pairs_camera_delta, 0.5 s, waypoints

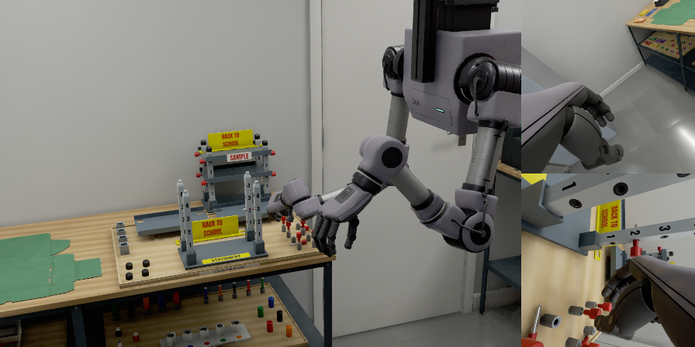R 83 158 2113, 34 53 78, -88 -13 47, 29, tips 15 25 125, 22 69 125, 5 69 126, -11 40 66, -27 38 59. L 163 154 1300, 4 95 30, 96 -12 25, 38, tips 15 -21 124, 23 -73 125, 5 -73 125, -13 -74 122, -34 -74 109. Base. Camera 1738, -4 -95 -31

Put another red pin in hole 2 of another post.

R: position x=+8 y=+11 z=+16 rotation rx=+0.7 ry=+0.1 rz=-1.0 thumb thumb_x=+0 thumb_y=+0 thumb_z=+0 index index_x=+0 index_y=+0 index_z=+0 middle middle_x=+0 middle_y=+0 middle_z=+0 ring ring_x=+0 ring_y=+0 ring_z=+0 little little_x=+0 little_y=+0 little_z=+0 | L: position x=+0 y=+0 z=+0 grip=+1 thumb thumb_x=+0 thumb_y=+1 thumb_z=+0 index index_x=+0 index_y=+0 index_z=+0 middle middle_x=+0 middle_y=+0 middle_z=+0 ring ring_x=+0 ring_y=+0 ring_z=+0 little little_x=+0 little_y=+0 little_z=+0
